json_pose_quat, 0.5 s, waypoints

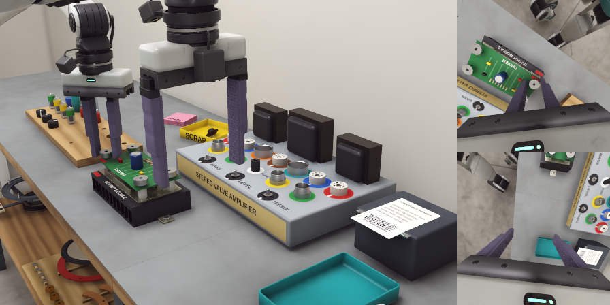R 527 -200 1017, 0 0 -100, 90 43 0, 108. L 373 179 908, 0 0 -100, -92 40 0, 35. Camera 467 -850 1288, 14 92 -36, 99 -16 -3
{"right": {"position": [0.527, -0.200, 1.017], "rotation": [0.002, 0.535, 0.845, 0.001], "gripper": 0.108}, "left": {"position": [0.373, 0.179, 0.908], "rotation": [0.002, -0.547, 0.837, 0.000], "gripper": 0.035}}

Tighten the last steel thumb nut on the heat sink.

{"right": {"position": [0.528, -0.200, 1.017], "rotation": [0.000, 0.541, 0.841, -0.003]}, "left": {"position": [0.372, 0.180, 0.908], "rotation": [0.000, -0.746, 0.665, 0.001], "gripper": 0.000}}
